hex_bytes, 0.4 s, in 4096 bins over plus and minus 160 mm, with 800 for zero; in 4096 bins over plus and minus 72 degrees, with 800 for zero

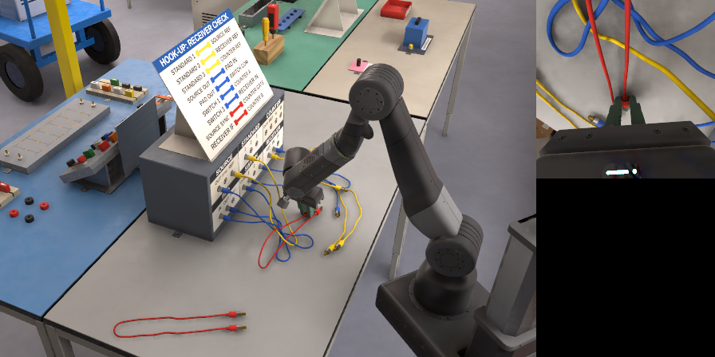R 120 1115 1326, 17 96 24, -83 0 56, 14. Camera 1136, 0 60 80, 100 0 0

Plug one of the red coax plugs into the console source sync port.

7DE803771800800800FFA
